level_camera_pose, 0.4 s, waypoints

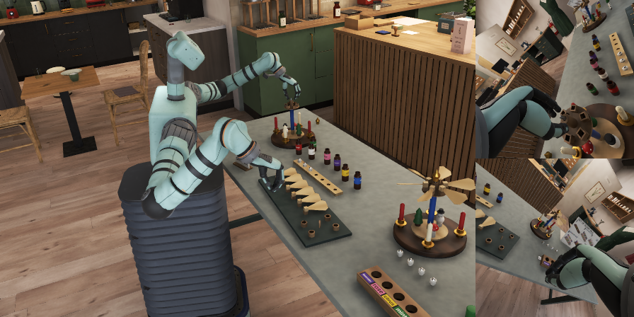R 35 617 1025, 0 100 0, 100 0 -1, 0, tips 12 36 104, 18 44 105, 3 41 105. L 191 706 1988, 3 100 -4, -92 4 40, 22, tips 13 -22 105, 17 -57 106, 3 -56 105. Base. Camera 928, -4 45 89, 100 10 0
R509654506500600500600500499000t500500500i500500500m500500500 L548677747503600496408504540022t500500500i500500500m500500500 B500500500

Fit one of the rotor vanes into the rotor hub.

Rt500504499i500498499m500499499 L548669747501600500408501540023 B500501501
